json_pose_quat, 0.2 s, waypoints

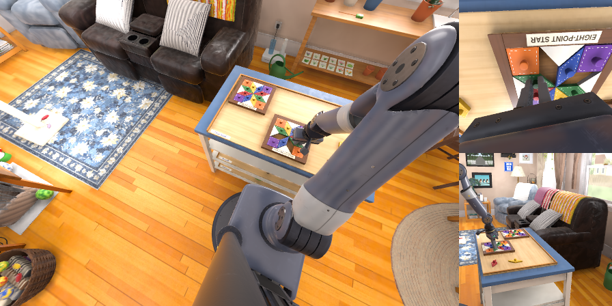R 447 24 41, 20 5 -98, -26 97 -1, 13. Base. Head 25 66. Camera -5 179 693, 37 17 -91, 42 -91 0
{"arm": {"position": [0.447, 0.024, 0.041], "rotation": [0.100, -0.131, 0.986, 0.010], "gripper": 0.013}, "base": [0.000, 0.000, 0.000], "head": [0.435, 1.152]}

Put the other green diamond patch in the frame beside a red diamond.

{"arm": {"position": [0.447, 0.023, 0.042], "gripper": 0.031}, "head": [0.433, 1.150]}
